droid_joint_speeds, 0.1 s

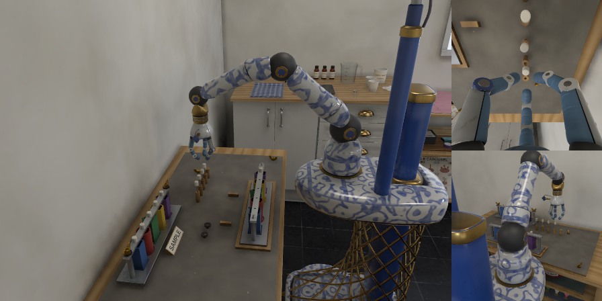R joints -12 39 -15 79 10 63 26, 602 22 1021, 0 -1 -100, 87 -50 1, 27, tips 0 -21 146, 18 10 146, -19 11 147. Torso joints 589. Base. Camera 271 1263 1681, 17 -88 -45, -98 -17 -4

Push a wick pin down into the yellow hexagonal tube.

[0.02, 0.04, 0.01, -0.07, 0.00, 0.08, 0.00, 0.81, 0.000, 0.000, 0.000, 0.000, 0.000, 0.000, 0.000, 0.000, 0.000, 0.000, 0.000, 0.000, 0.00]
